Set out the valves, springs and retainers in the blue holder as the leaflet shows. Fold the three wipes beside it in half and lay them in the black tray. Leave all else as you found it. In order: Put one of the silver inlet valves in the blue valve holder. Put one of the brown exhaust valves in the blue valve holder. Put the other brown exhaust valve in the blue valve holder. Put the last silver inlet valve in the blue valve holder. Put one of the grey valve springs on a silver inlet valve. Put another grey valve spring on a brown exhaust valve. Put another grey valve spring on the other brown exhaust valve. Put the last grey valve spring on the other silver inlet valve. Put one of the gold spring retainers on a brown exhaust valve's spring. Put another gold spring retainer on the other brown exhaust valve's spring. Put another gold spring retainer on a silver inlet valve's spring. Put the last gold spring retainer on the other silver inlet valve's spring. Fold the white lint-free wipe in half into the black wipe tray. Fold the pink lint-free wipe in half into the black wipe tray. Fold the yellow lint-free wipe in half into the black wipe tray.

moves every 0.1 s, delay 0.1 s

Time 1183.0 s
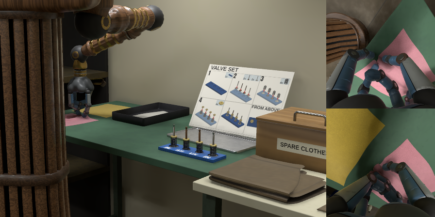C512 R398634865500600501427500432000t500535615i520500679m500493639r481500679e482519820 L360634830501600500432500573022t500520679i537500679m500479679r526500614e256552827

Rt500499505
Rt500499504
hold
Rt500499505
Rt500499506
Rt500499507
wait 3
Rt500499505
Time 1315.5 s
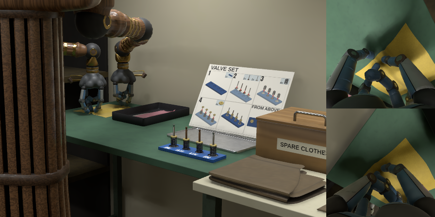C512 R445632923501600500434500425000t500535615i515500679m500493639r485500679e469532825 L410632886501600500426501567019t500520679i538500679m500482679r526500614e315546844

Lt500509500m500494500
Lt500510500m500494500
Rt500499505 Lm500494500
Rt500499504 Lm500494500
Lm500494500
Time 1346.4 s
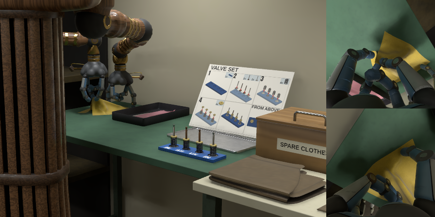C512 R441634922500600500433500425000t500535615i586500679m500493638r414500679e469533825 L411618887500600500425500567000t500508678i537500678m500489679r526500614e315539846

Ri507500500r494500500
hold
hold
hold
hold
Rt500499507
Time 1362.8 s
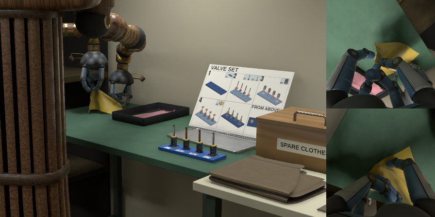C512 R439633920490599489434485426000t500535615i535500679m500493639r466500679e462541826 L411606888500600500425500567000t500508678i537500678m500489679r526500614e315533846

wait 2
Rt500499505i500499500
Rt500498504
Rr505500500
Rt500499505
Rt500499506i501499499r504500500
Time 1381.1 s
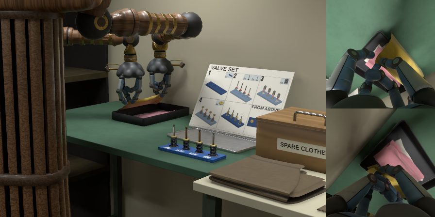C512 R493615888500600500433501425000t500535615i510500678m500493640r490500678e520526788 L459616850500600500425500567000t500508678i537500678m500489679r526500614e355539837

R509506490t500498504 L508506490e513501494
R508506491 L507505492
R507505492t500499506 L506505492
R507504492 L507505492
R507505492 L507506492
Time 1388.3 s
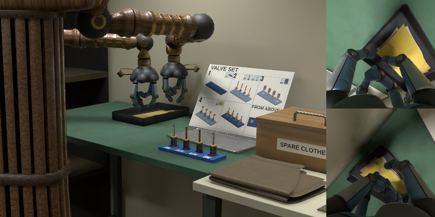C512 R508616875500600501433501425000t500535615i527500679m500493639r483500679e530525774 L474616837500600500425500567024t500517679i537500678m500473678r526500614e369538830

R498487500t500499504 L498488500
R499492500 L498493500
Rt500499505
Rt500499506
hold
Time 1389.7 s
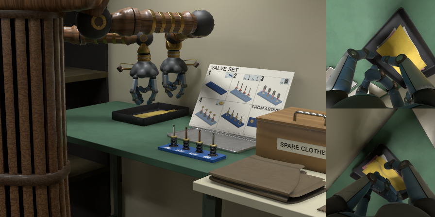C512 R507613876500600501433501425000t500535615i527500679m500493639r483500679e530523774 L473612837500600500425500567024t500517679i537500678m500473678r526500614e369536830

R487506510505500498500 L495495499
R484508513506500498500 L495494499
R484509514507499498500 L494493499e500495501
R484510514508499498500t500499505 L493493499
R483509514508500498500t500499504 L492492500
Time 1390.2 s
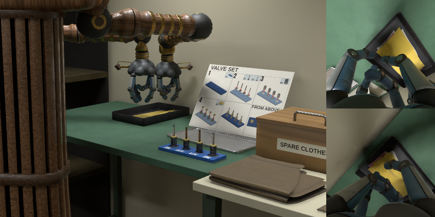C512 R500618884504599513434512426000t500535615i527500679m500493639r483500679e528527777 L471609837500600500425500567024t500517679i537500678m500473678r526500614e366534832

R484509514507500498500e494509508 L492491500
R487509512507499498500t500499505e495507507 L492491500
R490509507505500499500t500499506e497509503 L492492500
R494509503503500500500e497510503 L492492499
R498509501t500500507e497509503 L492492499
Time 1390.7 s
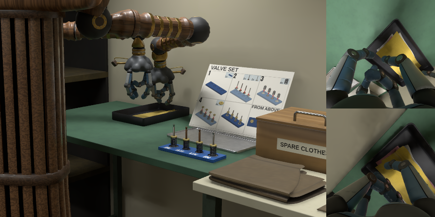C512 R494623890506597522435520427000t500535615i527500679m500493639r483500679e526530779 L467606837500600500425500567024t500517679i537500678m500473678r526500614e363533834

R500509499e498509501 L492492500
R500510497e498508502 L491492500
R501509497t500499505 L491492500
R501507498t500498504 L491493500
R502503497 L491493500
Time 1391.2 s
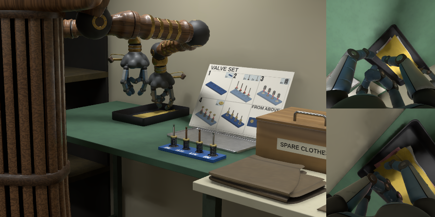C512 R495629890506597523435521427000t500535615i527500679m500493639r483500679e526533779 L463602838500600500425500567024t500517679i537500678m500473678r526500614e358532836

R503500495t500499505 L490494500
R503498495t500500506 L490494500
R503498495t500500507 L490494500
R503498495 L489494500
R503499495 L488494501e493497503
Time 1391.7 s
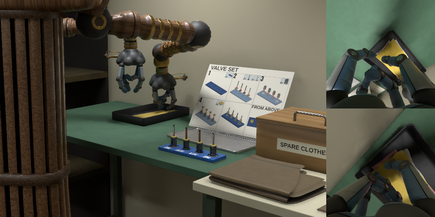C512 R497630887506597523435521427000t500535615i527500679m500493639r483500679e528534776 L458598839500600500426500567024t500517679i537500678m500473678r526500614e353531839

R503499496 L488494501e493496503
R503498496t500499505 L488495500e492497503
R503498495t500499504 L487496501
R503498495 L488495501
R503499495t500499505 L488496501
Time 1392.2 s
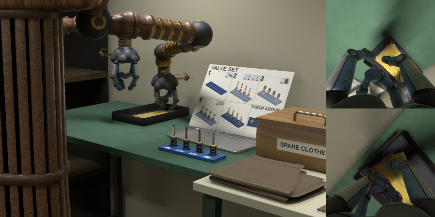C512 R499629886506597523435521427000t500535615i527500679m500493639r483500679e529534774 L452596840500600500425500567024t500517679i537500678m500473678r526500614e348529841

R503499496t500499506 L487496501
R503499496 L487496501
R503498495t500500507 L487496501
R503498495 L487496501
R504499496 L488496501
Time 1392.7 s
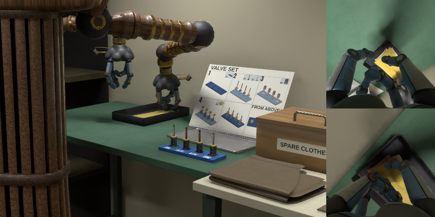C512 R502629883506597523435521427000t500535615i527500679m500493639r483500679e530534772 L446594841500600500425500567024t500517679i537500678m500473678r526500614e341529843

R504499496t500499505 L488496501
R503499495t500498504 L487496501
R503498495 L487496501
R503498495t500499505 L487496501e492496502
R503499496t500500506 L488496501
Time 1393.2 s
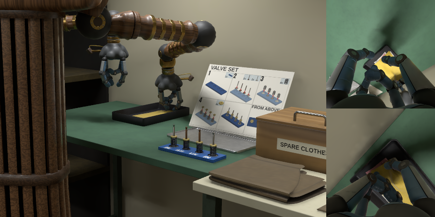C512 R504629881506597523435521427000t500534614i527500679m500492639r483500679e532534769 L438593842500600500425500567024t500517679i537500678m500473678r526500614e334528845

R503499495t500500507 L488496501
R503499495 L487496501
R503497496 L487496501
R502495496 L487496501
R500491497t500499505 L487496501
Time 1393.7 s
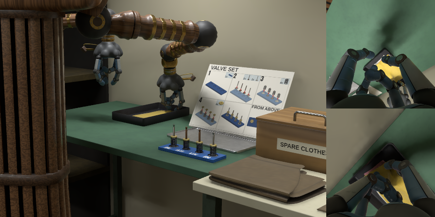C512 R506629879506597523435521427000t500535615i527500679m500493639r483500679e533533767 L432591843500600500425500567024t500517679i537500678m500473678r526500614e327528846

R498485498t500499504 L488496501
R497480498e500489503 L488496501
R497479498t500499505e500487503 L488496501
R497479499t500499506 L489497501
R497479499t500500507 L491498501
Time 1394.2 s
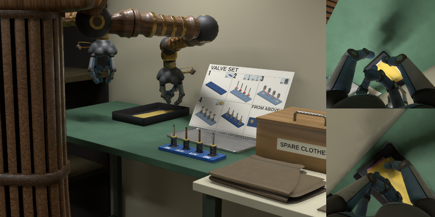C512 R506619879506597523435521427000t500535615i527500679m500493639r483500679e534527766 L426589844500600500425500567024t500517679i537500678m500473678r526500614e322527847

R498480499 L493498500
R498484499 L495498499
R498489498t500499507 L495498499
R498494499t500499505
R499497499t500498504
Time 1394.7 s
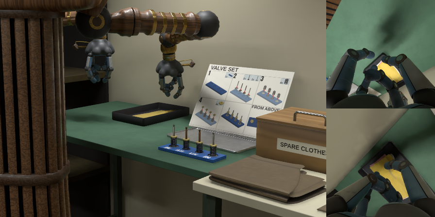C512 R505612879506597523435521427000t500535615i527500679m500493639r483500679e534524765 L424589845500600500425500567024t500517679i537500678m500473678r526500614e319527847

hold
Rt500499505
Rt500500506
Rt500500507
hold
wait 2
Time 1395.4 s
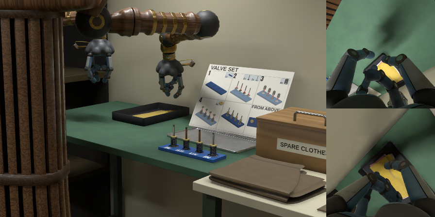C512 R505612879506597523435521427000t500535615i527500679m500493639r483500679e534524765 L424589845500600500425500567024t500517679i537500678m500473678r526500614e319527847

R498495498t500499505
R498491495t500499504
R498484491
R497479489t500499505e503488494
R496479486t500499506e503487493
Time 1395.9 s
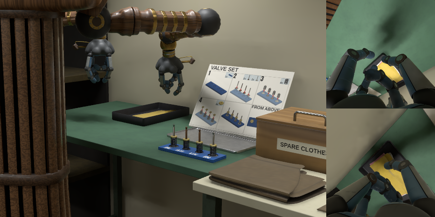C512 R505606875506597523435521427000t500535614i527500679m500493639r483500679e536520762 L424589845500600500425500567024t500517679i537500678m500473678r526500614e319527847

R495480482499500500500e503488492
R495481478496500501500t500500507e502489494
R494483476493500502500e501489496
R493484474492500502500
R492486471492501502500t500499505
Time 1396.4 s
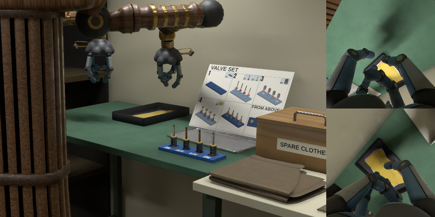C512 R502597865505598517435516426000t500535615i527500679m500493639r483500679e537513757 L424589845500600500425500567024t500517679i537500678m500473678r526500614e319527847

R493486471493501502500t500498504
R493486471493500502500e501490494
R493487473492500502500t500499505 L499499499
R494488476493500502500t500500506
R495492483495500501500t500500507
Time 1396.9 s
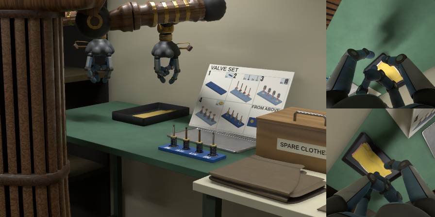C512 R498590848501600503434503425000t500535615i527500679m500492639r483500679e539507750 L424589845500600500425500567024t500517679i537500678m500473678r526500614e319527847

R496495489497500501500
hold
hold
R499499499t500499505
Rt500499504
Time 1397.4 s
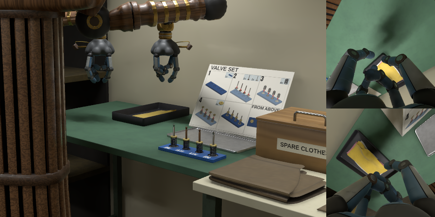C512 R498589845500600501434501425000t500535615i527500679m500493639r483500679e539506750 L424589845500600500425500567024t500517679i537500678m500473678r526500614e319527847

R499498498t500486530i494500500m500503515r496500500 Lt500510500i490500500r485500534
R498497495t500446561i500500501m500534540r490500500 L497497498t500515500i495500500m500494500r453500560
R497496490t500437561i506500500m500539536r485500500 L495494497t500518500i502500500m500489500r448500554
R496494484t500439547i514500500m500533518r482500500e501496493 L493492497t500518500i512500500m500484501r449500532
R495491479t500465513i517500500m501523504r481500500e502491487 L492492496t500518500i517500500m500482500r460500512
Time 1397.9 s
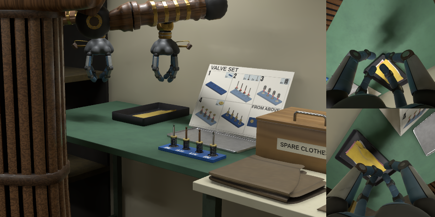C512 R497588842500600501433501425022t500484673i528500679m499525677r472500679e539506748 L423587844500600500425500567048t500534679i534500679m500466678r484500671e319527847

R494490477t500478503i519500500m501520501r481500500 L492492496t500518500i518500500m500481500r468500505
R494491476t500479501i519500500m500520500r481500500 L493491496t500518500i519500500m500481500r474500502e497495500
R495491477t500481500i519500500m500519500r481500500 L493492497t500518500i519500500m500481500r478500501e497493501
R495491478t500481499i519500500m500519500r481500500 L493493497t500517500i519500500m500482500r481500500
R495492477t500481500i518500500m500519500r482500500 L493492497t500517500i518500500m500482500r481500500
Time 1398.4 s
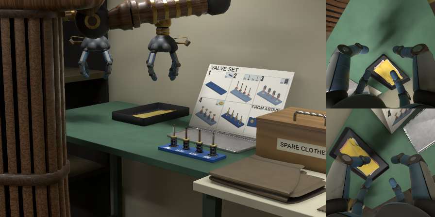C512 R494583829500600501433501425097t500442679i559500679m500559679r441500679e541502736 L418583843500600500425500567111t500566679i565500679m500436679r436500679e315524847

R495490477499500500500t500481500i518500500m500519500r482500500e501493487 L493490497t500517500i518500500m500482500r481500500
R494491477t500481501i518500500m500518500r482500500e501493487 L492493496t500518500i518500500m500481500r481500500
R494491477t500482500i519500500m500518500r481500500e501494484 L492492496t500518500i518500500m500481500r482500500
R494492477t500482500i519500500m500518500r481500500e500496485 L493492497t500517500i518500500m500482500r482500500
R495492478t500483500i518500500m500518500r482500500e500496485 L493492497t500514500i518500500m500482500r482500500
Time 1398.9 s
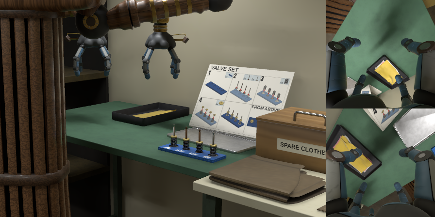C512 R492578817501600501433501425156t500412679i588500679m500587679r412500679e541497725 L415578841500600500425500567168t500594679i593500679m500407679r407500679e311521847

R496493483t500483500i518500500m500518500r482500500 L494493497t500515500i517500500m500484500r483500500
R497495488t500485500i516500499m500517499r484500499 L495494497
R498497494 L496496498r496500500
Rt500497500r495500500 Lt500502500m500499500
Rt500498500
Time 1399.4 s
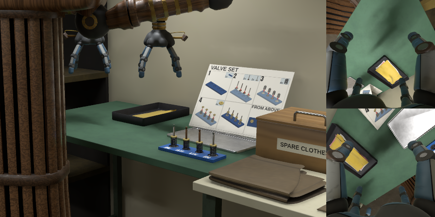C512 R491576811500600501433501425195t500391679i609500679m500610678r390500679e541496720 L413576841500600500425500567196t500610679i610500679m500390679r390500679e310520847

hold
hold
hold
hold
hold
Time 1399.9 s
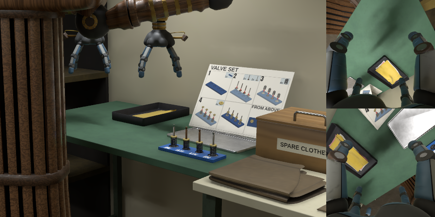C512 R491576811500600500433500425195t500390679i609500679m500610678r390500679e541496721 L413576841500600500425500567196t500610679i610500679m500390679r390500679e310520847

hold
hold
hold
hold
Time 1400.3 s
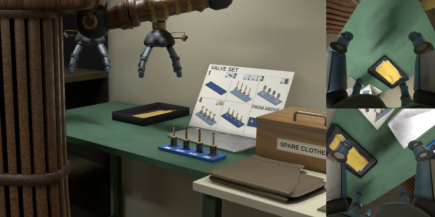C512 R491576811500600500433500425195t500390679i609500679m500610678r390500679e541496721 L413576841500600500425500567196t500610679i610500679m500390679r390500679e310520847

hold
hold
hold
hold
hold
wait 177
done
